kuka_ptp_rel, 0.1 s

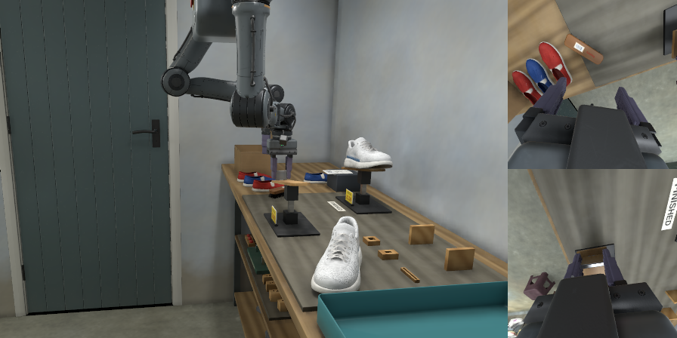R joints -1 4 -69 92 27 -90 -48, 204 74 142, 0 -2 -100, 100 0 0, 39. L joints -39 -4 5 128 6 -89 -45, 210 272 199, 0 0 -100, -55 -84 0, 94. Torso joints 727. Base. Camera -135 -1321 463, 17 96 -21, 99 -17 2

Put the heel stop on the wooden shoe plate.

R: PTP_REL {A1 0.04, A2 0.02, A3 -0.05, A4 0.08, A5 0.01, A6 -0.09, A7 0.03}
R: GRIP(79.1)
